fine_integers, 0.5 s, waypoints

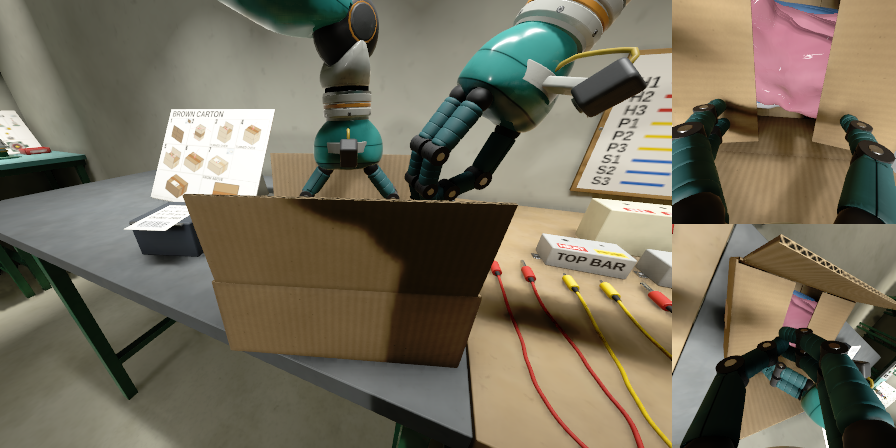R 442 -89 179, 4 46 -89, -29 85 43, 0, tips 0 -3 143, 12 3 146, -12 2 146. L 524 -8 103, 0 -4 -100, 5 100 -4, 126, tips 0 73 145, 12 -71 147, -12 -70 146. Base. Head 2 25. Camera 199 2 259, 90 3 -43, 3 -100 0
44159,-8939,17861,-4249,29185,7046,0,0,-345,14329,1152,254,14577,-1151,236,14605,52354,-821,10324,-812,-31374,626,12610,0,7292,14489,1152,-7093,14655,-1152,-7014,14626,0,0,0,285,4442

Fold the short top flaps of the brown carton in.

39931,-7031,23870,-12159,25995,5212,0,0,-545,14329,1151,289,14641,-1152,259,14579,52352,-849,9989,-728,-31390,797,12241,0,6990,14575,1152,-6893,14655,-1151,-6937,14621,-6,4,-1,283,4446
